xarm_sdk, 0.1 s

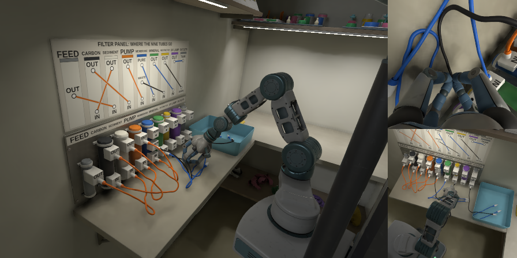R 593 -7 887, 47 36 -81, 83 12 54, 3, tips 0 -12 154, 11 0 154, 0 11 155, -10 0 155. Base. Camera -102 664 1472, 64 -65 -40, -68 -72 8
arm.set_servo_cartesian([593.2, -6.9, 887.4, 146.2, -14.0, 107.2])
arm.set_gripper_position(17)
arm.move_thumb(0.0, -11.6, 154.3)
arm.move_index(11.5, 0.0, 153.8)
arm.move_middle(0.0, 10.7, 155.0)
arm.move_ring(-10.2, 0.0, 154.8)
base.move(0.0, 0.0, 0.0)

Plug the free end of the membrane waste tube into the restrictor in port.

arm.set_servo_cartesian([578.4, -16.3, 886.7, 149.4, -9.8, 101.6])
arm.set_gripper_position(0)
arm.move_thumb(0.0, 19.0, 131.2)
arm.move_index(-31.4, 0.0, 113.8)
arm.move_middle(0.0, -34.2, 110.9)
arm.move_ring(32.8, 0.0, 112.5)
